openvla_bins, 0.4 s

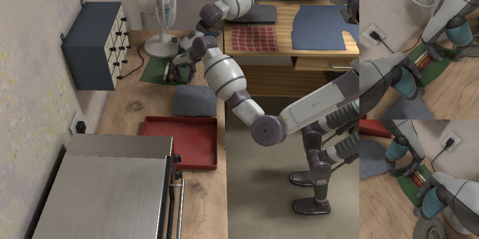R 55 -300 1640, 6 67 74, -95 25 -15, 32, tips 21 32 153, 30 84 154, 6 84 154. L 24 -204 1551, 6 68 73, 89 29 -34, 29, tips 21 -33 153, 29 -83 154, 5 -82 154. Base. Camera 1855, -4 -67 -74

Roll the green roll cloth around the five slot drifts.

128 132 132 128 128 128 70 128 128 128 128 128 128 128 128 128 129 133 133 128 129 127 62 128 128 128 128 128 128 128 128 128 128 128 128
